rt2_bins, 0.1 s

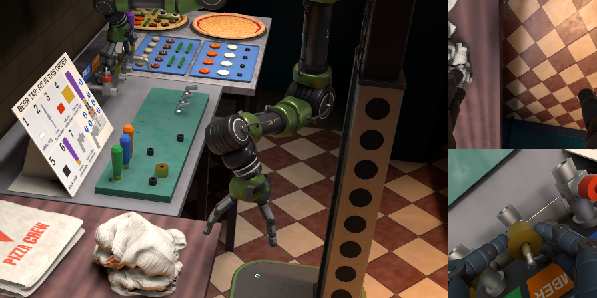R 696 -270 130, 9 15 -98, 51 84 17, 28, tips 0 -23 145, 12 22 146, -12 22 146. L 183 516 103, 10 17 -98, -100 -1 -10, 126, tips 0 75 145, 12 -74 147, -12 -74 147. Base. Camera 107 1697 994, 9 -86 -50, -99 -14 6

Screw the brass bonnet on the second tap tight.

0 128 128 128 127 128 87 228 128 128 128 128 128 128 128 128 128 128 128 128 128 128 128 0 128 128 128 128 128 128 128 128 128 128 128 128
